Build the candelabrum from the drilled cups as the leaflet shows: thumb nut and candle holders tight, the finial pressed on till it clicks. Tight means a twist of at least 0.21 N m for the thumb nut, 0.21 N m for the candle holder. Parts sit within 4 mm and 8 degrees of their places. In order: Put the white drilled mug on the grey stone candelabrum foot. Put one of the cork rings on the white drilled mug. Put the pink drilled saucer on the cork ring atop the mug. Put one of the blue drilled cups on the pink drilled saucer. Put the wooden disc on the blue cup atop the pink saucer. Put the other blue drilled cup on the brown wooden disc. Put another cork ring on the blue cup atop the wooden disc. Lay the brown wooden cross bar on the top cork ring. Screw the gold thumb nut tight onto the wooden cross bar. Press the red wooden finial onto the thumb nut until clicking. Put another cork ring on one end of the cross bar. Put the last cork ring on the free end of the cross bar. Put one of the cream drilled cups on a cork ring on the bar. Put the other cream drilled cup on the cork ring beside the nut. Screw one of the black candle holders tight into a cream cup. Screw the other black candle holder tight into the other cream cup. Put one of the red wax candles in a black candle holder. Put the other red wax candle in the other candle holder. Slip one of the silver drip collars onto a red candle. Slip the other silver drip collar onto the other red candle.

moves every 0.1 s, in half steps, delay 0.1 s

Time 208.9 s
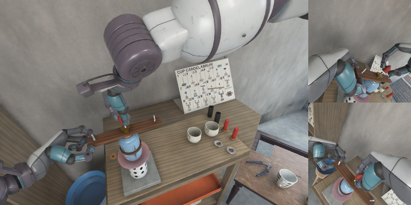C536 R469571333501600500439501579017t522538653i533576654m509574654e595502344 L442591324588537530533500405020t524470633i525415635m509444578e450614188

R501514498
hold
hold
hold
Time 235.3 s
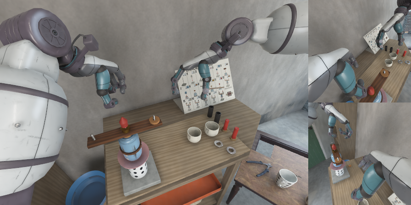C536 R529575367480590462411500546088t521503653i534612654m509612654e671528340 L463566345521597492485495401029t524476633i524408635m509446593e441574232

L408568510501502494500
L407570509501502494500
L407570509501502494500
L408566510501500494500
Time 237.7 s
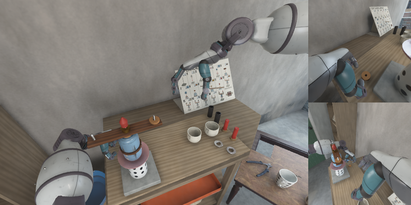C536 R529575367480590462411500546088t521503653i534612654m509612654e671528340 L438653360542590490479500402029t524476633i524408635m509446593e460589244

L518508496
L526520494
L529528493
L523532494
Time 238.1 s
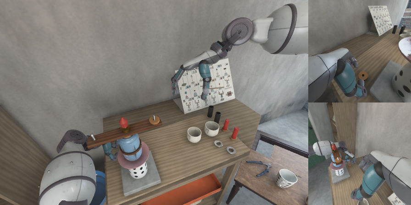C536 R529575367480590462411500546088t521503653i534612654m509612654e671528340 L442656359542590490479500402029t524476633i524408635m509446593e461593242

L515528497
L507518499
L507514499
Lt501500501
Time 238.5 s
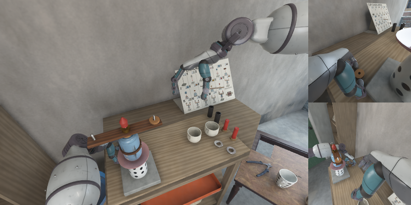C536 R529575367480590462411500546088t521503653i534612654m509612654e671528340 L445661358542590490478500402029t523476633i524408635m509446593e462596240

hold
Lt502500501
hold
Lt502498500i500502500
Lt502495500i501505500
L504506500503500499500
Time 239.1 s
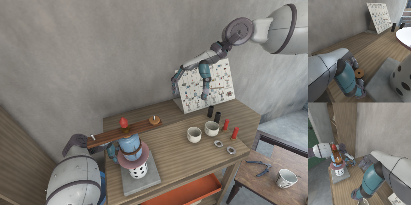C536 R529575366480590462411500546088t521503653i534612654m509612654e671528340 L445661358542590490478499402026t523474633i525410635m509446593e462596241

Li501505500
L504504502500498500500t501496500i500505500
L504506502500498500500i500505500
Lt501496500i500505500
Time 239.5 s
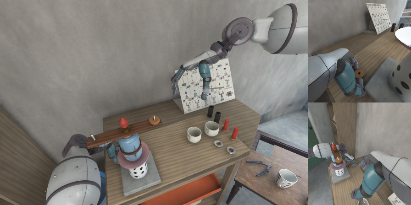C536 R529575366480590462411500546088t521503653i534612654m509612654e671528340 L445661358543590490478500402021t523472633i525416635m509446593e462596241

L504504502i500505500
Lt501500500i500501500
Lt501499500i500501499m500500499
Lt501498499i500502498m500500497
Lm500501496
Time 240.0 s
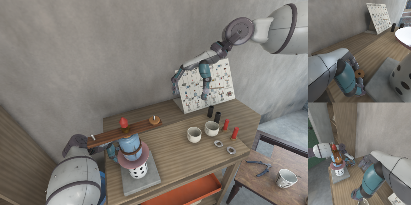C536 R529575366480590462411500546088t521503653i534612654m509612654e671528340 L445661358543590490478500402019t523471633i526418635m509446592e462596240

Lt501497499i500503499m500500496
L504500502m500500496
L504496502500498500500t501498500m500500497
L503486504m500500497
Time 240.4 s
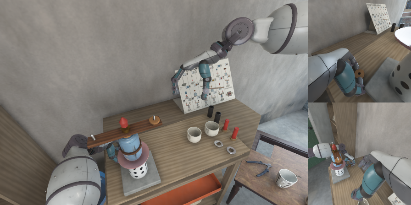C536 R529575367480590462411500546088t521503653i534612654m509612654e671528340 L445661358543590490478500402017t523469633i526418635m509446586e462597240

L504476502
L504468502t502497499i501505499m500499498
L503470499
L501482498t501496498i501507498m500499497
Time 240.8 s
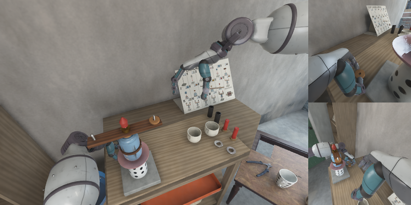C536 R529575367480590462411500546088t521503653i534612654m509612654e671528340 L445656359543590491478500402017t524469634i526418635m509446584e461597239

Lt500497498i501506498m500500497e493496496
L500502500m500500497
Lm500500498
L498498499m500499498
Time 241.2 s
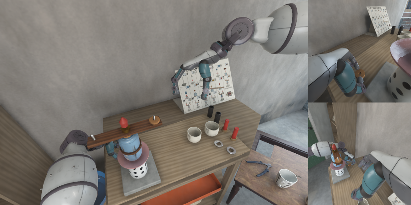C536 R529575367480590462411500546088t521503653i534612654m509612654e671528340 L445654358543590491479500402017t524468634i526418636m509445581e460596238

L490492493
L478480486
L458462473500498500500
L442446460498498499500
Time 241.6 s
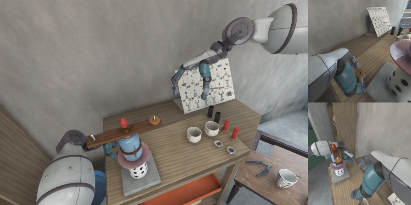C536 R529575367480590462411500546088t521503653i534612654m509612654e671528340 L441650356543590491479500402017t524468634i526418636m509444579e458596235

L431438452498498499500
L429434451498498499500t499497498
L429434451498498499500i501507497m500500499
L428434453496498498500t499496498i501508497
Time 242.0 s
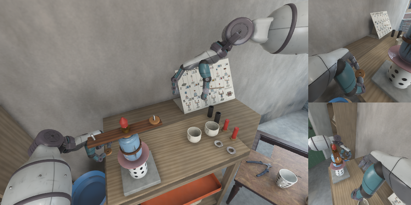C536 R529575367480590462411500546088t521503653i534612654m509612654e671528340 L429639347543590491481499402017t524468634i526418636m509444579e451593230

L428436453i501507497
L429434451498498499500
L431432452497498501500e461458475
L433430451496498500500
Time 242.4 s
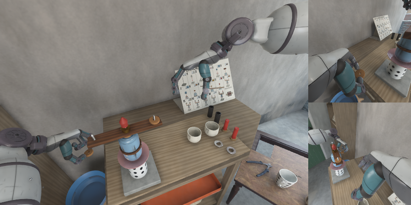C536 R529575367480590462411500546088t521503653i534612654m509612654e671528340 L414625337543590491482498402017t524468634i526418636m509444579e444587225

L446418453
L465412454498498499500
L493406462497496501500
L520404472496496500500
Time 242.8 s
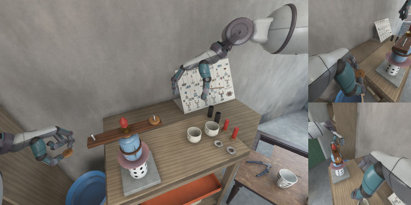C536 R529575367480590462411500546088t521503653i534612654m509612654e671528340 L404609328543590490484497401017t523468634i526418636m509444579e437579219

L548408482496498498500
L564414491
L573420498498498499500e493500483
L577422500496498498500
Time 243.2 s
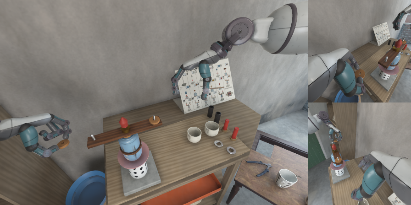C536 R529575367480590462411500546088t521503653i534612654m509612654e671528340 L414590325543590489486495401017t523468634i526418636m509444579e434579213

L578422498497498496500
L578424498497498496500
L578424498
L577432500498498499500
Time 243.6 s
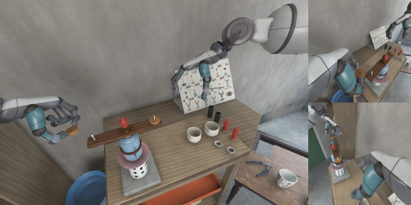C536 R529575367480590462411500546088t521503653i534612654m509612654e671528340 L430574324544589489488493401017t523468634i526418636m509444579e433578212

L561482501
L540536501
L518562500497500496500
L506546501
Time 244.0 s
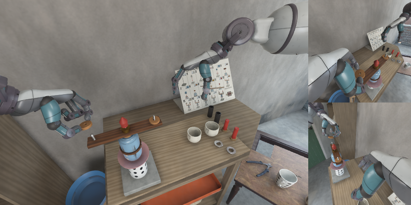C536 R529576367480590462411500546088t521503653i534612654m509612654e671528340 L442575324544589488489492401017t523468634i526418636m509444579e434582211

L500524500
hold
hold
hold
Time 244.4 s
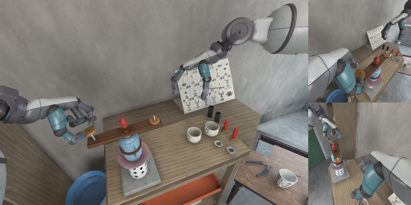C536 R529575367480590462411500546088t521503653i534612654m509612654e671528340 L442578324545589488489492401017t523468634i526418636m509444579e435584210

L499504502
L499510502497500501500
L499516502496500500500
L499516502496500500500
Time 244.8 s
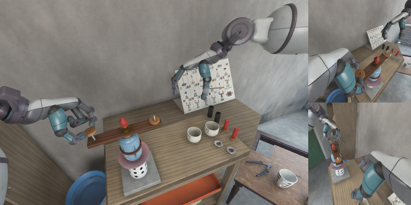C536 R529575367480590462411500546088t521503653i534612654m509612654e671528340 L442579324544589486489491401017t523468634i526418636m509444579e435584211

L500516500
L500512500
hold
hold
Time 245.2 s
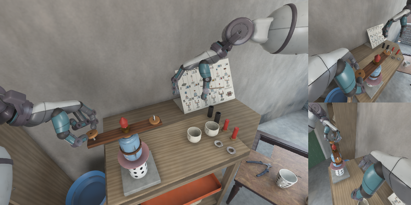C536 R529575367480590462411500546088t521503653i534612654m509612654e671528340 L441582324545588485489489401017t523468634i526418636m509444579e435584210

hold
L500506500
L500512500
L500520500497500501500
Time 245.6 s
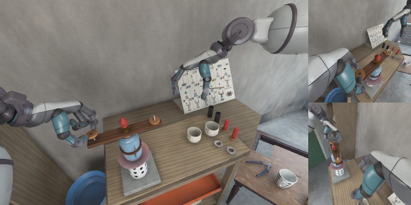C536 R529575367480590462411500546088t521503653i534612654m509612654e671528340 L442583324544588485489489401017t523468634i526418636m509444579e436585210

L500524500
L499522502
L500516500
L500508500
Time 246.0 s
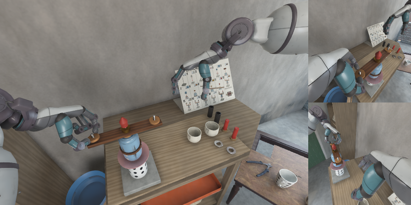C536 R529575367480590462411500546088t521503653i534612654m509612654e671528340 L441587324544588484489488401017t523468634i526418636m509444579e436586210

L500504500
hold
hold
R503514504504504497500 Lt499497498i501505499
R509530505506510494500 Lt500499499i500502499
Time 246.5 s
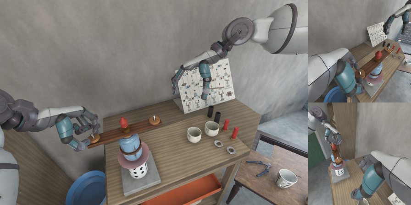C536 R529575367480590462411500546088t521503653i534612654m509612654e671528340 L441587324544588485489489401017t523468634i526418635m509444579e436586209

R516556508509518491500 Lt500501500i500499500
R522576514513524489500e514500494
R524590515516528486500 Lt500501500i500498500
R526592516517530484500 L499498502t500502500
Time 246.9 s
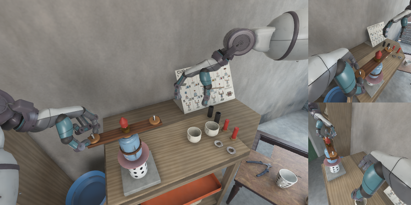C536 R533588369483594471418503558088t521503653i534612654m509612654e674528339 L442588324544588485489488401018t523469634i526417635m509444579e436587209

R524592515517530484500 L492484502t500504500i499496500
R524594515517530484500e491514504 L485472503501500498500t501506500i499493500m500501505
R524596515517530484500 L470456505501496494500t500508504i498490503m500500507
R524594515518530483500 L457450504503490486500t497508509i498490508m500500507
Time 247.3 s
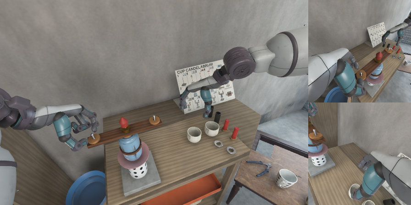C536 R537605372488598483431504572088t521503653i534612654m509612654e673531340 L440585325544588485489489401024t523473634i525413635m509444579e436585211

R524594515518530483500 L454464498507484479500t498505506m500500508
R520590513517528484500e468530513 L459492492509480471500m500500506
R515570510513522489500 L464508487508478468500t500501501m500501506
R510544507509514491500 L465512486509478466500
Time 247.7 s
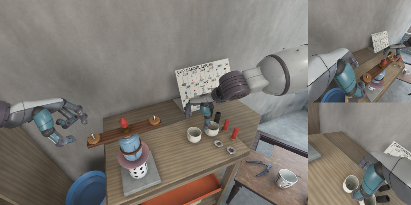C536 R543624376497600495448502585088t521503653i534612654m509612654e669537342 L432577325557582493497493400036t522480641i523403643m509445589e435584210

R506520506 L466514487511478467500
R504510502 L469516486509478466500t501500500e513538464
L469514486509478466500
L469514486509478466500
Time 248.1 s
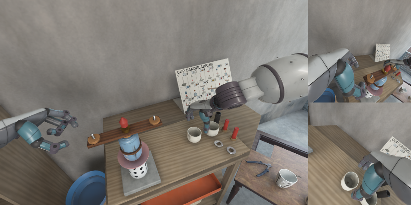C536 R545630377500600499453501588088t521503653i534612654m509612654e666539342 L425579323576564510514499401036t522481642i523403643m509446593e437593202

R500502500500502500500 L471520487509478466500
R500500500 L472518489511478467500
L475512491508482472500
L483510493506486480500
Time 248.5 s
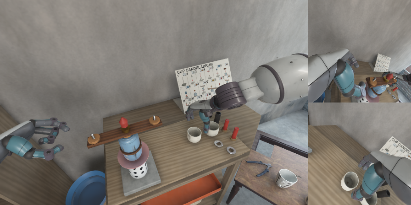C536 R544630377500600499454501589088t521503653i534612654m509612654e666539342 L420581321585546524527500404036t523481642i523403643m509446593e441600197

R500500500 L491504495504492488500
hold
hold
hold
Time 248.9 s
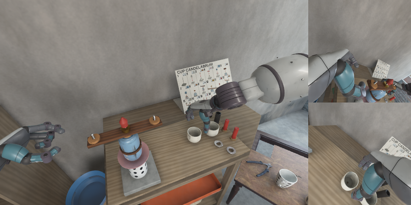C536 R545630377500600499454501589088t521503653i534612654m509612654e666539342 L418582320588537531533500406036t523481642i523403643m509446593e443604195

hold
R493514496
R487530495
R485548494
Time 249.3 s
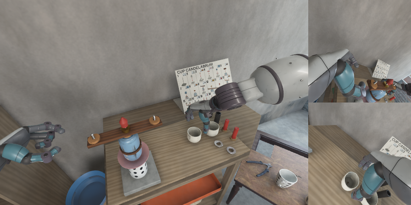C536 R544632377500600499454501589088t521503653i534612654m509612654e665539343 L418582320588537531533500406036t523481642i523403643m509446593e443604195

R487556495
R493560496e479522505
R498556499
R500540500
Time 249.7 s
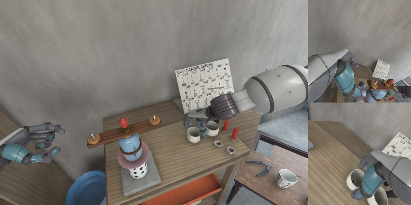C536 R542643376501600499454501589088t521503653i534612654m509612654e661544344 L418582320588537531533500406036t523481642i523403643m509446593e443604195

R501526498
hold
R500502500
hold
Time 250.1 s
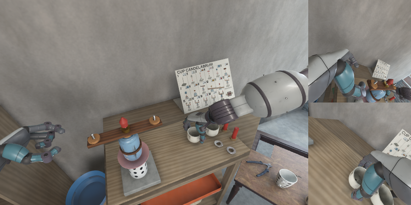C536 R541648376500600499454501589088t521503653i534612654m509612654e659547344 L418582320588537531533500406036t523481642i523403643m509446593e443604195

hold
Rt500505500i500495500m500496500
Rt500507500i500493500m500495500
Rm500495500
Rt500506500i500494500m500495500
Rt500505500i500494500m500495500
